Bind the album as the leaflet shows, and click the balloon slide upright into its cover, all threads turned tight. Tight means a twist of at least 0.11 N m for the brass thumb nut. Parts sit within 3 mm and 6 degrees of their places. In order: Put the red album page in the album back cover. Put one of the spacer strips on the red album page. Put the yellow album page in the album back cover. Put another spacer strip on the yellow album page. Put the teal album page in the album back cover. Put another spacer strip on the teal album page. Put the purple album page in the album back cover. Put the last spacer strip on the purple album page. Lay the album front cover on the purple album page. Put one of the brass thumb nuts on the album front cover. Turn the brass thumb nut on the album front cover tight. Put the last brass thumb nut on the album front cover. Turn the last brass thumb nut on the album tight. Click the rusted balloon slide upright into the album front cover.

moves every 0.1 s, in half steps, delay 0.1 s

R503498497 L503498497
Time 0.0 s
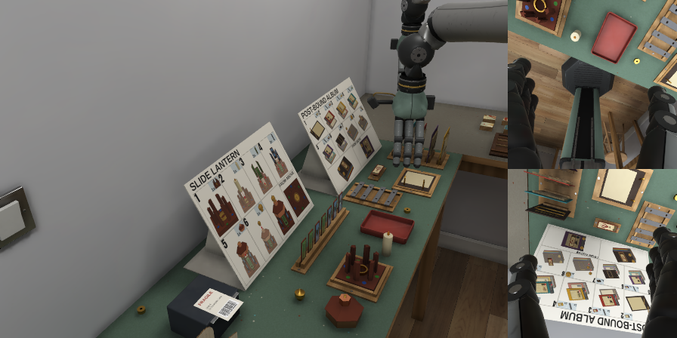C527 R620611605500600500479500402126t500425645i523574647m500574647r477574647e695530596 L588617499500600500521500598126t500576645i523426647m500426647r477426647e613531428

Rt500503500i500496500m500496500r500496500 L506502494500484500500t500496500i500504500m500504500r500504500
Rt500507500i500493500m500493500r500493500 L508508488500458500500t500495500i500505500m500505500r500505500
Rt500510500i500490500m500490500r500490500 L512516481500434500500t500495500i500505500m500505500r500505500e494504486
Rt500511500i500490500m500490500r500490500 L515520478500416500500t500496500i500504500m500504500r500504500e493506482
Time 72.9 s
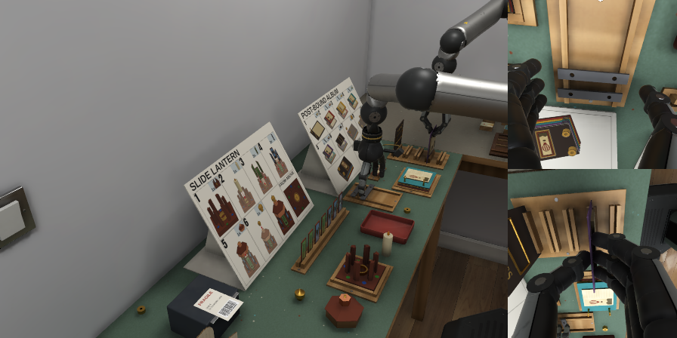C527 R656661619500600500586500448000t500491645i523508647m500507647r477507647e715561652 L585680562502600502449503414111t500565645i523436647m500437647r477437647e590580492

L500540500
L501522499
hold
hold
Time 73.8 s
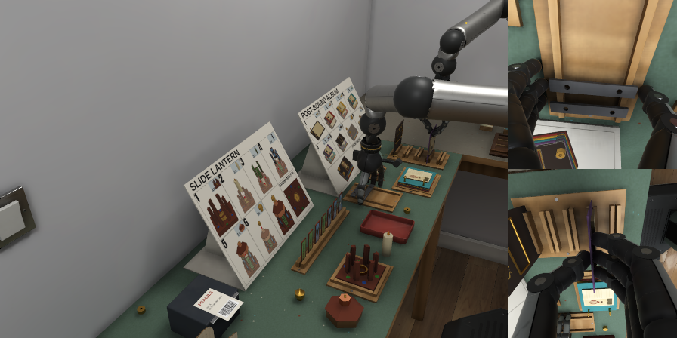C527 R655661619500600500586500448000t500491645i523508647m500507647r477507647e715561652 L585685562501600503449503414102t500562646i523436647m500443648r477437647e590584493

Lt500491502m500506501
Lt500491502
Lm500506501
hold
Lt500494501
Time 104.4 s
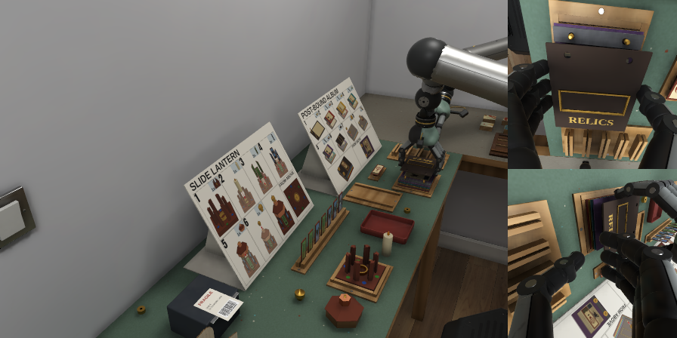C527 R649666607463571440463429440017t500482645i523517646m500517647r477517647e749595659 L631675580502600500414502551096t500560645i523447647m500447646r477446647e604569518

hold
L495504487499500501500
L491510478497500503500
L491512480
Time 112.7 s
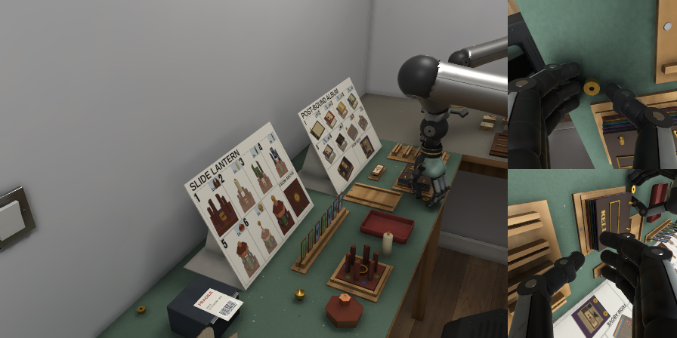C527 R649666607463571440463429440017t500482645i523517646m500517647r477517647e749594659 L627686549502600497435504576028t500524645i523478647m500478646r477478646e593574499

Lt500498500i500502500m500501500r500501500
Lt500495500i500505500m500504500r500505500
hold
Lt500495500i500505500m500504500r500505500
Lt500494500i500505500m500504500r500505500
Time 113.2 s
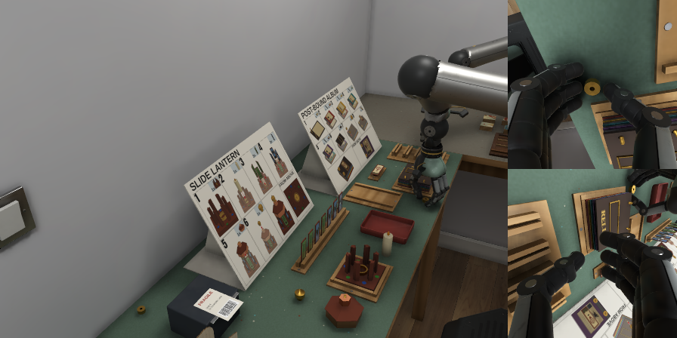C527 R649666607463571440463429440017t500482645i523517646m500517647r477517647e749594659 L627686549502600497435504576021t500521645i523483647m500482646r477482646e593574499

Lm500504500r500504500
Lt500495500i500503500m500504500r500503500
Lt500497499i500501500m500501500r500501500
Lt500494497i500502499m500502499r500501499
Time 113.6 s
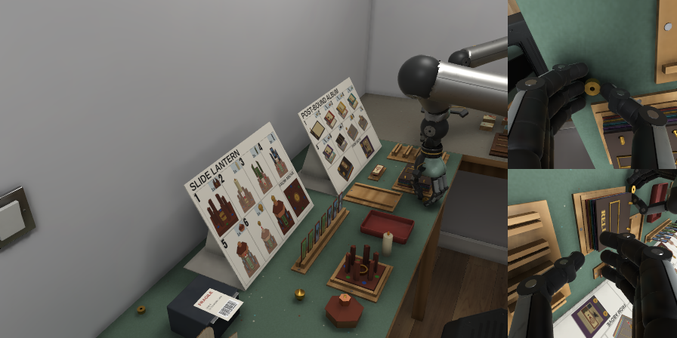C527 R649666607463571440463429440017t500482645i523517646m500517647r477517647e749594659 L627686549502600497435504576016t500518646i523486647m500484647r477486646e593574499

Lm500503499r500501499
L501496499t500493498i500503499m500505498r500503499
L501470499t500495499m500507498
L500438497t500496499
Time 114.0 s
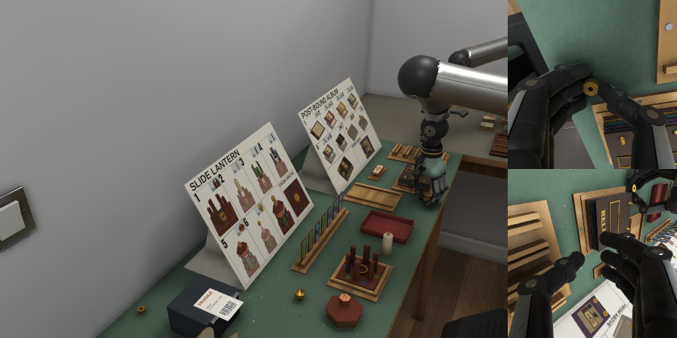C527 R649666607463571440463429440017t500482645i523517646m500517647r477517647e749594659 L628684549502600497435504576015t500515644i523489646m500482647r477488645e593573498

L500410497e509436476
L501402499500496500500e514434477
L502422504501468501500e511456483
L502456510501436501500e504484493
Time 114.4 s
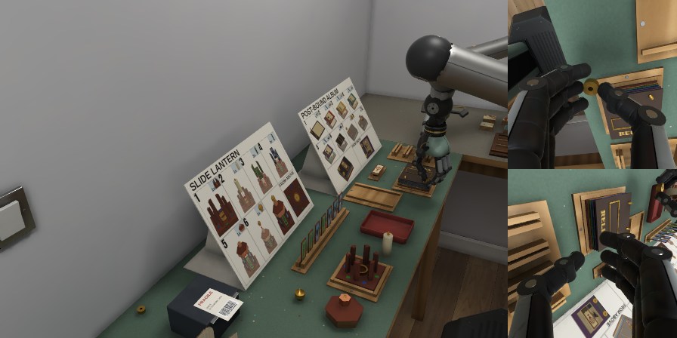C527 R649666607463571440463429440017t500482645i523517646m500517647r477517647e749594659 L628666550502600498428503569015t500515644i523489645m500483647r477489645e595561493

L500486514499412501500e499508507
L502502518500398503500e496518513
L503510520500392503500e496524518
L505510518500390503500e496526518
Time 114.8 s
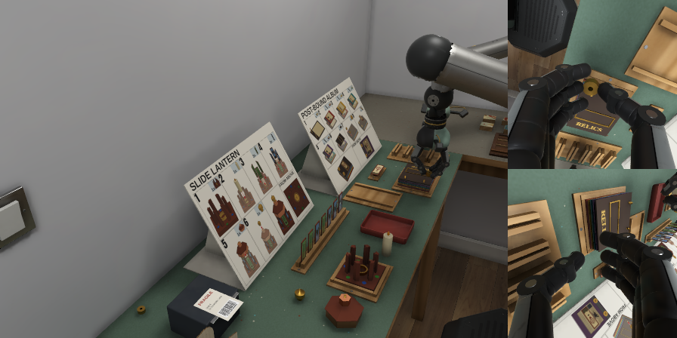C527 R649666607463571440463429440017t500482645i523517646m500517647r477517647e749594659 L628665554501600499400501504015t500515644i523489645m500483647r477489645e595563495

L503510517500390503500e496524516
L503510517500390503500e503510520
L502510518503388503500e508500521
L502510518504390501500e502510516
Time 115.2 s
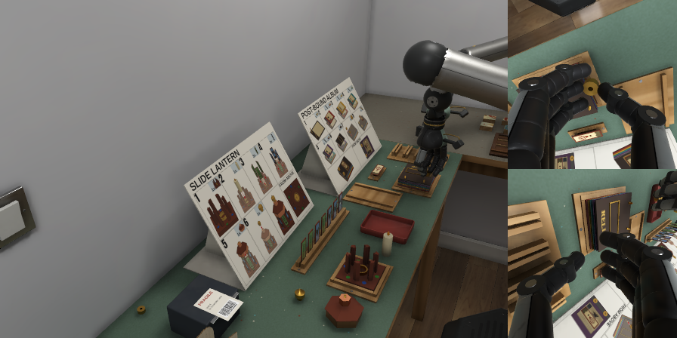C527 R649666607463571440463429440017t500482645i523517646m500517647r477517647e749594659 L628667558500600500429500429015t500515644i523489645m500483647r477489645e595566499

L503510517503390500500e497524514
L503510517504390498500e499530516
L503510517504394498500e503512514
L502508516503402500500e507498518
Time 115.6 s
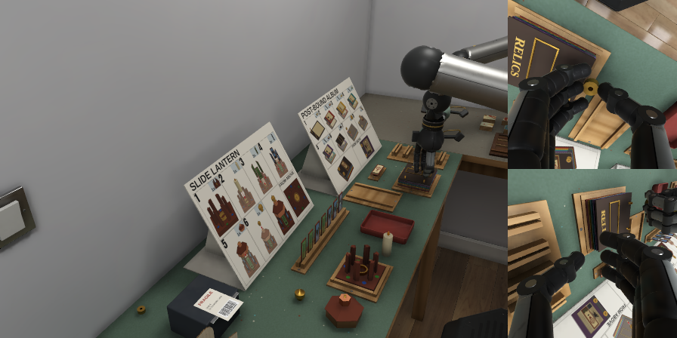C527 R649666607463571440463429440017t500482645i523517646m500517647r477517647e749594659 L629670563500600502504503400015t500515644i523489645m500483647r477489645e595570502

L502506513503418500500e506504517
L503504508503438500500e502510510
L501502501503468500500
L501500499500490500500m500508497
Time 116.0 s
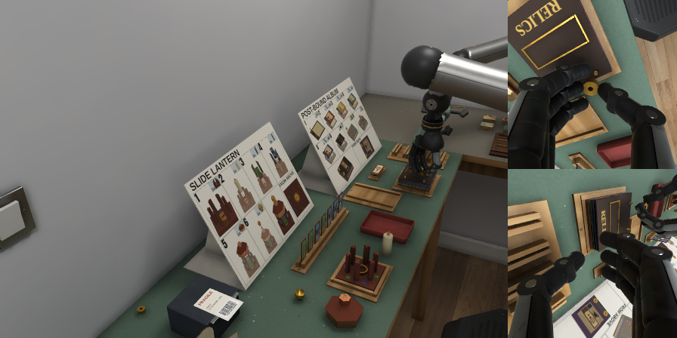C527 R649666607463571440463429440017t500482645i523517646m500517647r477517647e749594659 L629671565498600503548504412015t500515644i523489645m500483647r477489645e596571505

L500498497500498500500t500499500m500507498r500499501
Li500499501m500506499
L503500497501500501500
L508508494509496503500m500505498r500499500
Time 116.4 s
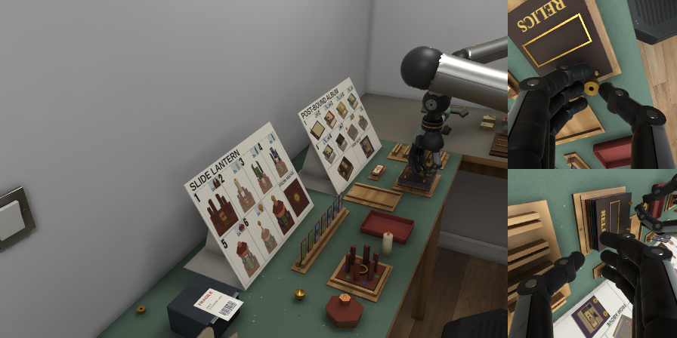C527 R649666607463571440463429440017t500482645i523517646m500517647r477517647e749594659 L629671565498600503549504413015t500516645i523489646m500483647r477488646e596571505

L513516490514490503500
L510518490511492503500
L506516494
L503516497
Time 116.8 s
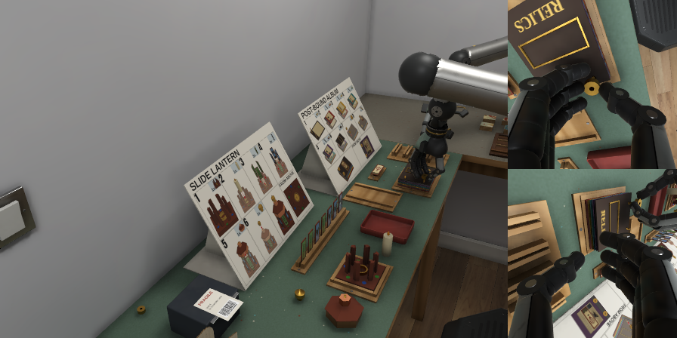C527 R649666607463571440463429440017t500482645i523517646m500517647r477517647e749594659 L631675564496599510553511416015t500517645i523488646m500484647r477488646e594574503

L501514499500508500500
L499508499497548500500
L497500497496592499500e503486497
L499498499494614500500
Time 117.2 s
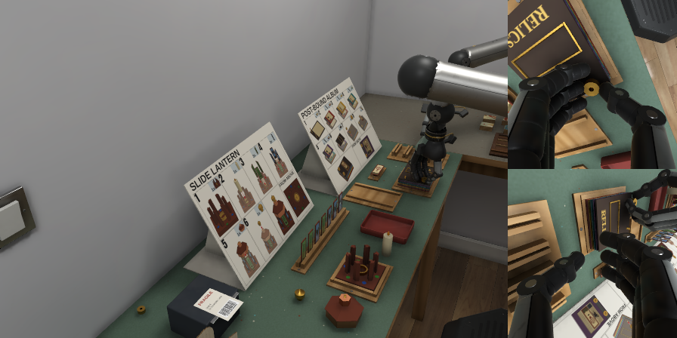C527 R649666607463571440463429440017t500482645i523517646m500517647r477517647e749594659 L630677565500600509521509403015t500516645i523488646m500484646r477488646e594574503

L499498499494620500500
L500500500494618503500t500497499m500505499r500501500e513474518
L500500500496618504500t500496499
L503498500496618504500t500496498i500501499
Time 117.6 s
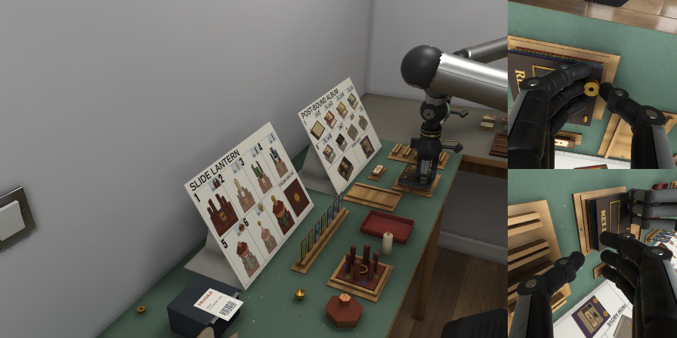C527 R649666607463571440463429440017t500482645i523517646m500517647r477517647e749594659 L630677565503600503436504423014t500516645i523488646m500484646r477488646e597568506

L501498499497616506500t500495498i500502499m500506498r500501499e522468526
L503500497500618506500
L503500497500618506500r500502499
L503498497500620503500r500501500e522470518
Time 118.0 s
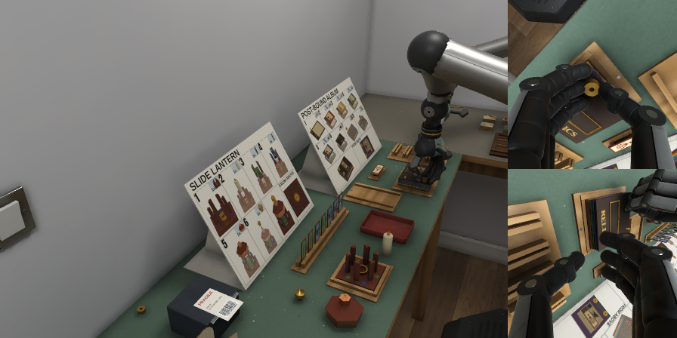C527 R649666607463571440463429440017t500482645i523517646m500517647r477517647e749594659 L630677565500600500400500500013t500516645i523490646m500485646r477489645e602562511

L501498496500618500500t500494498
L501498496500618500500
L500498494500618500500e521470512
L500498494500620500500
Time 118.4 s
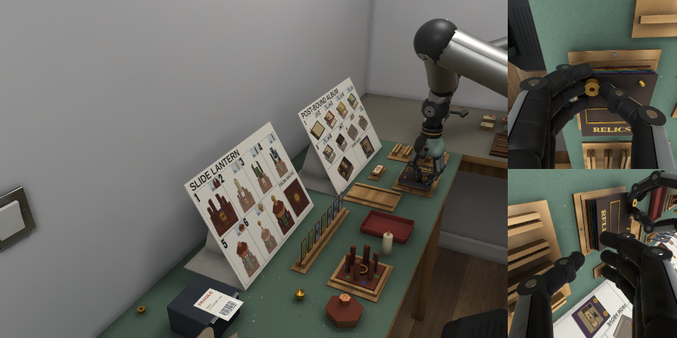C527 R649666607463571440463429440017t500482645i523517646m500517647r477517647e749594659 L631677565500600500437500578013t500516645i523490646m500485646r477490645e606556514

L500498494500616500500
L498498496500618500500e523476514
L498498496500618500500
L498498496500616500500e527476515
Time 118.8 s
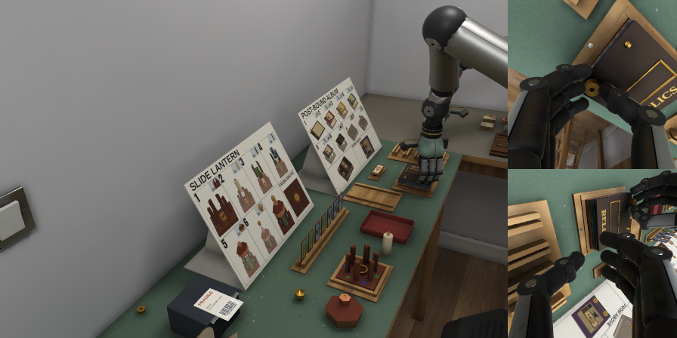C527 R649666607463571440463429440017t500482645i523517646m500517647r477517647e749594659 L631677565500600500520500598014t500516645i523490646m500485646r477490645e611550516

L498498496500618500500
L497498497501618499500e513488507
L497498497501618499500e507494504
L497498497501616501500e499502501
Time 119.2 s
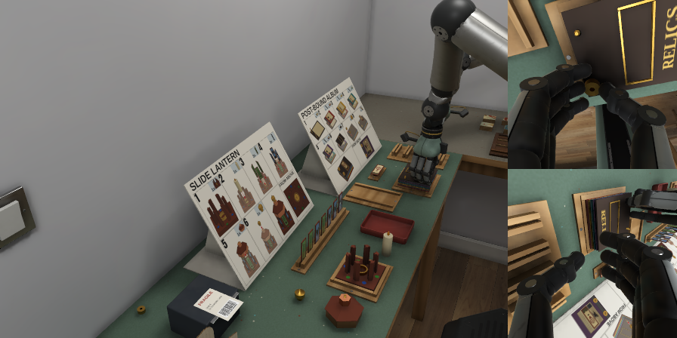C527 R649666607463571440463429440017t500482645i523517646m500517647r477517647e749594659 L631677565500600500588500547014t500516645i523490646m500485646r477490645e615547518

L497498497501618501500
L499498499500618500500m500505499
L499498499500610500500
L500498497500570500500
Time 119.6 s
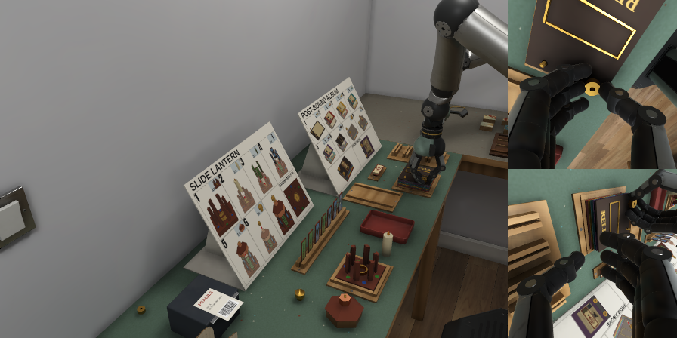C527 R649666607463571440463429440017t500482645i523517646m500517647r477517647e749594659 L630677565500600500593500463014t500516645i523490646m500485646r477490645e618544520

hold
hold
hold
L500498497500494500500t500497499m500503499
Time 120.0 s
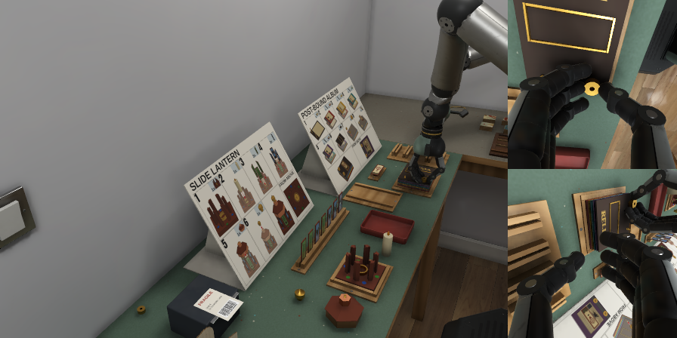C527 R649666607463571440463429440017t500482645i523517646m500517647r477517647e749594659 L630677565500600500589500454014t500516645i523490646m500485647r477490645e619544520

L500498497500480500500t500499500m500499500
L501500499500442500500t500501500i500499500r500499500e454538478
L501500499500406500500m500499500e433560466
L498500496500390500500t500501500i500498500m500499500r500498500
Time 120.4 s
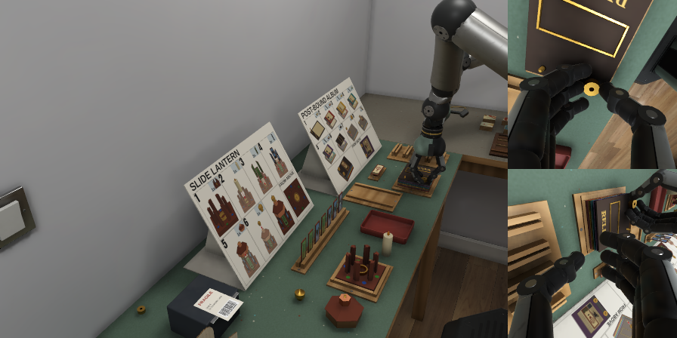C527 R649666607463571440463429440017t500482645i523517646m500517647r477517647e749594659 L631677565500600500600500493017t500517645i523490646m500483647r477489645e611551516

L500498497501390501500t500502500i500498500m500499500r500498500
L501498499501388501500t500505499i500494500m500495500r500494500
L501498499500388500500i500492501m500497500r500493501
L501500499500386500500r500493501
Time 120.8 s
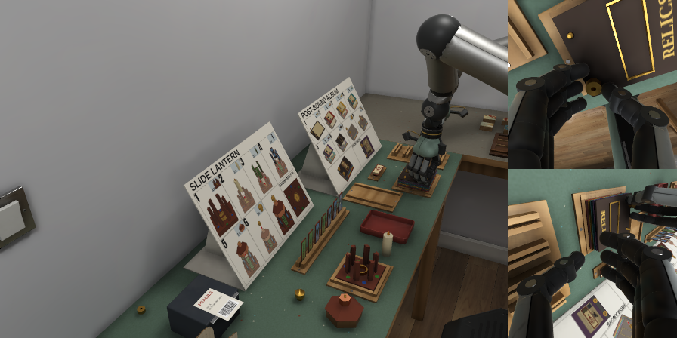C527 R649666607463571440463429440017t500482645i523517646m500517647r477517647e749594659 L630677565500600500572500570024t500521645i523485646m500480647r477485645e605557512

L501500499500388500500t500501500e486524495
L503500497500388500500i500498500
L503498497499386501500
L500498497499388501500i500499500
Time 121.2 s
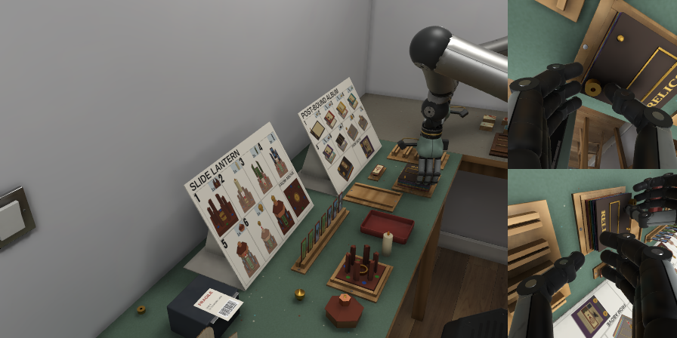C527 R649666607463571440463429440017t500482645i523517646m500517647r477517647e749594659 L631677565500600500495500600025t500522645i523481646m500480647r477481646e601563511

L500498497501388501500e489524495
L503500497501388501500
L503500497500386500500
L501500499500386500500
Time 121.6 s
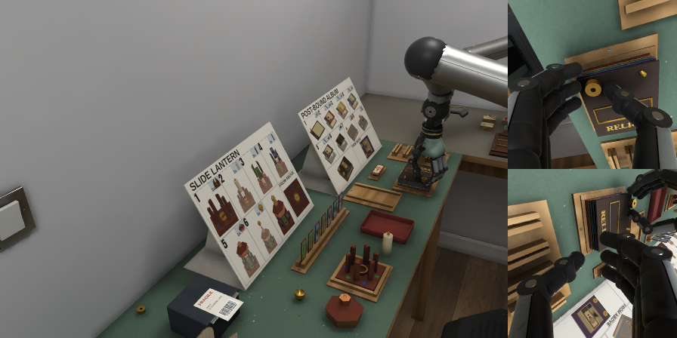C527 R649666607463571440463429440017t500482645i523517646m500517647r477517647e749594659 L631677565500600500422500563025t500522645i523480646m500480647r477481646e599569509

L501498499500386500500e496514499
L501498499500388500500
L501498499500388500500e497516500
L500500497500388500500
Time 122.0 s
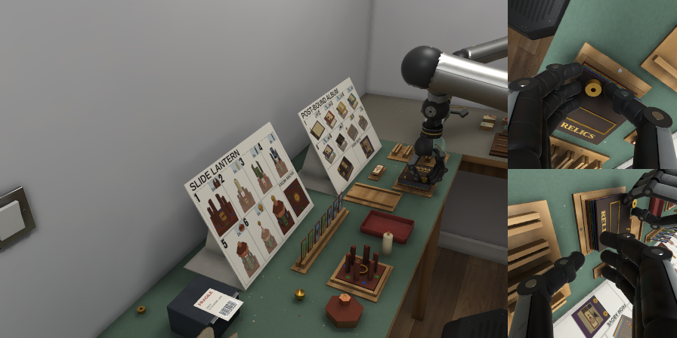C527 R649666607463571440463429440017t500482645i523517646m500517647r477517647e749594659 L631677565500600500401500483025t500522645i523480646m500480647r477481646e597572508

L500498497500388500500
L500498497500388500500e496520499
L501498499501388501500e501492501
L501500499501388501500
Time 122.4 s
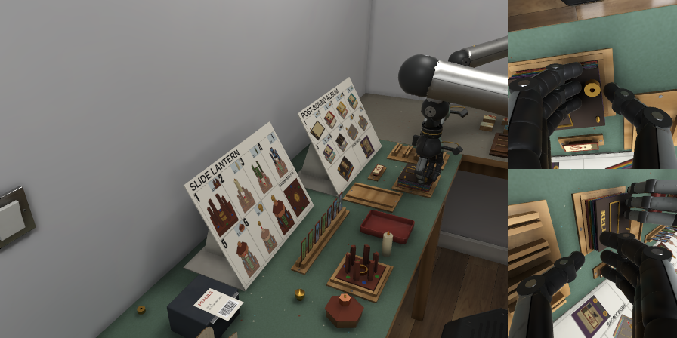C527 R649666607463571440463429440017t500482645i523517646m500517647r477517647e749594659 L630677565500600500447500415025t500522645i523480646m500480647r477481646e596575508

L500498497500388500500e499508499
L500498497500386500500e497506497
L500498497500394500500
L501500499500434500500
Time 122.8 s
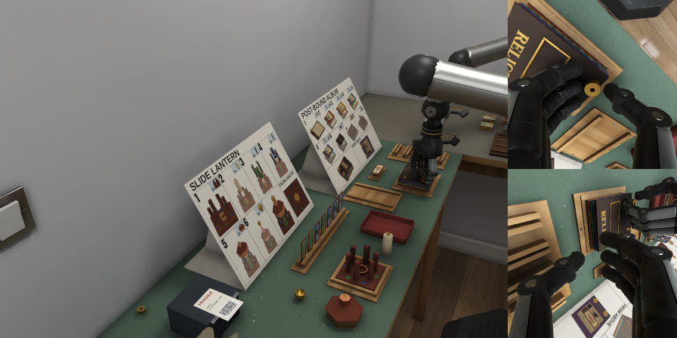C527 R649666607463571440463429440017t500482645i523517646m500517647r477517647e749594659 L630677565500600500526500404025t500522645i523480646m500480647r477481646e596577507

L500500497500476500500
hold
hold
Lt500498500i500501500m500502500r500501500
Lt500495500i500504500m500506500r500504500
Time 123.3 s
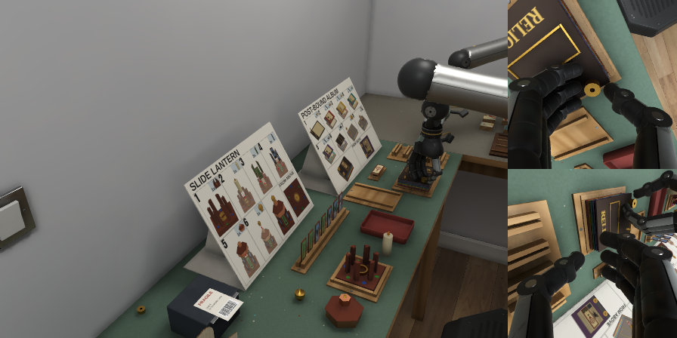C527 R649666607463571440463429440017t500482645i523517646m500517647r477517647e749594659 L630677565500600500537500407024t500522645i523480646m500480647r477481646e596578507

hold
Lt500495500i500504500m500505499r500504500
Lt500499499i500500501m500501499r500500501
Lt500497499i500501500m500503499r500501500
L503498497500508500500t500496498i500501499
